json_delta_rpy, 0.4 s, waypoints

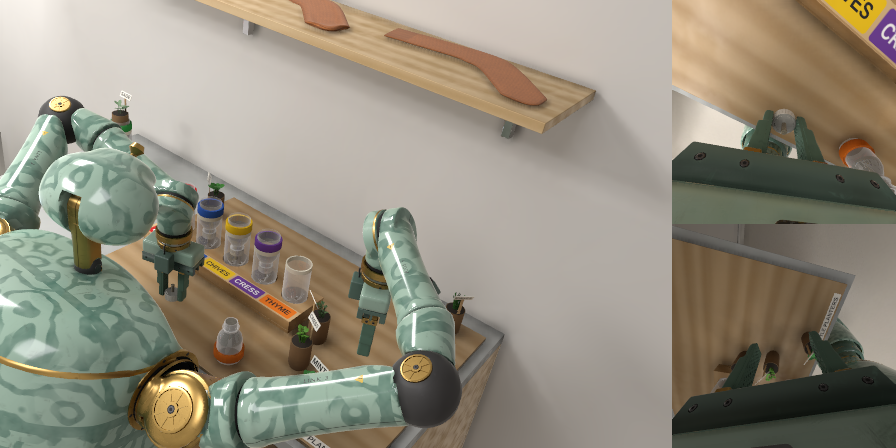R 462 -295 181, 0 0 -100, -90 -44 0, 68. L 392 117 68, 0 0 -100, 32 -95 0, 30. Base. Camera -328 -684 929, 72 45 -52, 60 -79 15

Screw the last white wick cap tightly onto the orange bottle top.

{"right": {"position": {"x": 0.6, "y": 0.2, "z": -0.4}, "rotation": {"roll": 0.1, "pitch": 0.0, "yaw": 0.0}}, "left": {"position": {"x": -3.0, "y": -112.6, "z": 48.8}, "rotation": {"roll": -0.4, "pitch": 0.3, "yaw": 34.6}, "grip": 0.22}, "base": {"forward": 0.1, "left": 0.1, "turn_left": 0.0}}
